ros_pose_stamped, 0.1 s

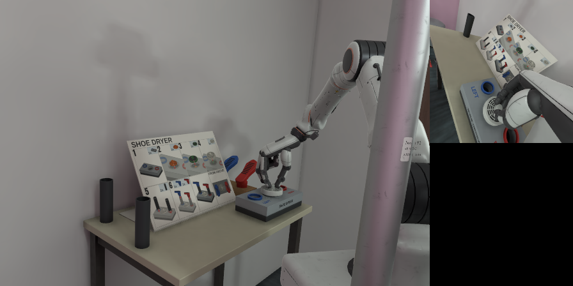R 694 -1 107, -1 0 -100, 34 94 0, 11, tips 21 49 176, 33 80 178, 9 82 178, -15 61 79, -31 59 72. Camera -451 497 481, 96 -22 -19, -22 -97 6
pose: {position: {x: 0.6936, y: -0.0006, z: 0.1068}, orientation: {x: -0.173, y: -0.985, z: 0.001, w: 0.005}}
gripper: {position: 0.0106}
thumb: {thumb_x: 0.0214, thumb_y: 0.0488, thumb_z: 0.1764}
index: {index_x: 0.0332, index_y: 0.0796, index_z: 0.1779}
middle: {middle_x: 0.0086, middle_y: 0.0817, middle_z: 0.1779}
ring: {ring_x: -0.0146, ring_y: 0.0614, ring_z: 0.0793}
little: {little_x: -0.0312, little_y: 0.0594, little_z: 0.0721}

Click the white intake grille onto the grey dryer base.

pose: {position: {x: 0.6937, y: -0.0010, z: 0.1019}, orientation: {x: -0.173, y: -0.985, z: 0.001, w: 0.005}}
gripper: {position: 0.0000}
thumb: {thumb_x: 0.0209, thumb_y: 0.0667, thumb_z: 0.1704}
index: {index_x: 0.0316, index_y: 0.0718, index_z: 0.1751}
middle: {middle_x: 0.0082, middle_y: 0.0719, middle_z: 0.1733}
ring: {ring_x: -0.0150, ring_y: 0.0619, ring_z: 0.0789}
little: {little_x: -0.0302, little_y: 0.0588, little_z: 0.0727}
